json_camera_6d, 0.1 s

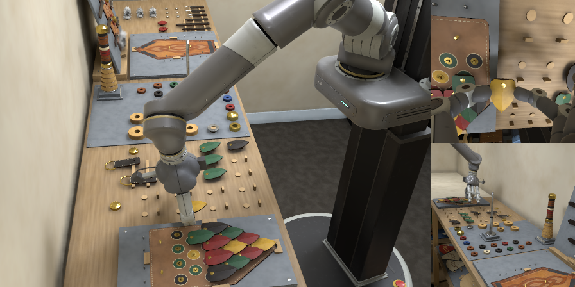R -67 155 1155, 13 73 67, -14 -66 74, 34, tips 0 -30 158, 30 116 164, 0 27 160, -30 116 164. Base. Camera 861, 2 -81 -59
{"arm": {"position": [-0.067, 0.155, 1.155], "rotation": [-0.981, 0.195, -0.017, -0.143, -0.657, 0.740], "gripper": 0.034, "thumb": [0.000, -0.030, 0.158], "index": [0.030, 0.116, 0.164], "middle": [0.000, 0.027, 0.160], "ring": [-0.030, 0.116, 0.164]}, "base": [0.000, 0.000, 0.000]}

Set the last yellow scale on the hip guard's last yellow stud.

{"arm": {"position": [-0.054, 0.187, 1.113], "rotation": [-0.982, 0.187, -0.019, -0.141, -0.664, 0.734], "gripper": 0.030, "thumb": [0.000, -0.029, 0.157], "index": [0.030, 0.115, 0.164], "middle": [0.000, 0.025, 0.159], "ring": [-0.030, 0.116, 0.164]}, "base": [0.000, 0.000, 0.000]}
